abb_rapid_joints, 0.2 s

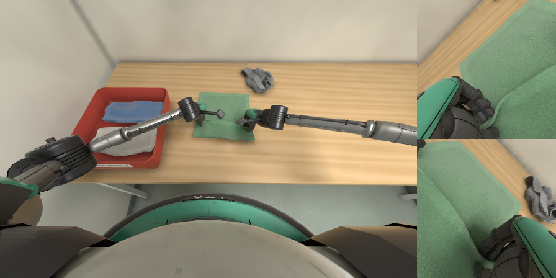R joints 67 58 -98 111 26 -50 73, 458 -182 820, -1 0 -100, 99 13 -1, 13, tips 15 30 125, 21 58 126, 4 59 125, -12 60 122, -28 65 110. L joints 45 29 -70 97 17 -67 60, 494 33 821, 1 0 -100, -99 14 -1, 14, tips 15 -30 125, 21 -59 126, 4 -58 127, -13 -57 122, -28 -61 109. Torso joints 316. Base. Head 0 57. Camera 93 0 1355, 49 0 -87, 0 -100 0
T_ROB_R: MoveAbsJ [66.8,58.0,-98.4,111.3,26.1,-50.0,72.8], vmax, fine, tool0;
T_ROB_R: g_MoveTo 13.3;
T_ROB_R: Set_thumb [14.9,30.5,124.6];
T_ROB_R: Set_index [21.1,58.0,125.9];
T_ROB_R: Set_middle [3.8,59.5,125.3];
T_ROB_R: Set_ring [-12.2,59.9,121.5];
T_ROB_R: Set_little [-27.7,65.3,109.6];
T_ROB_L: MoveAbsJ [45.2,28.9,-70.1,96.9,16.7,-67.3,60.4], vmax, fine, tool0;
T_ROB_L: g_MoveTo 13.6;
T_ROB_L: Set_thumb [14.7,-30.1,125.1];
T_ROB_L: Set_index [21.1,-58.9,125.9];
T_ROB_L: Set_middle [4.2,-58.3,126.6];
T_ROB_L: Set_ring [-12.7,-56.6,122.0];
T_ROB_L: Set_little [-27.5,-61.3,109.2];
Set_torso [316.1];
Set_base [0.0,0.0,0.0];
Set_head [0.0,57.2];

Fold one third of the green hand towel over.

T_ROB_R: MoveAbsJ [66.5,58.4,-98.4,112.0,25.5,-50.1,73.2], vmax, fine, tool0;
T_ROB_R: g_MoveTo 3.4;
T_ROB_R: Set_thumb [14.8,35.9,124.6];
T_ROB_R: Set_index [21.1,51.1,125.4];
T_ROB_R: Set_middle [3.8,54.5,125.3];
T_ROB_R: Set_ring [-12.2,54.9,121.5];
T_ROB_R: Set_little [-27.7,59.3,109.6];
T_ROB_L: MoveAbsJ [45.1,29.3,-70.5,97.4,16.5,-67.4,60.9], vmax, fine, tool0;
T_ROB_L: g_MoveTo 0.0;
T_ROB_L: Set_thumb [14.7,-37.6,124.6];
T_ROB_L: Set_index [21.1,-52.4,125.3];
T_ROB_L: Set_middle [4.2,-50.8,125.2];
T_ROB_L: Set_ring [-12.7,-50.6,122.0];
T_ROB_L: Set_little [-27.5,-56.3,109.2];
Set_base [-0.2,0.0,0.0];
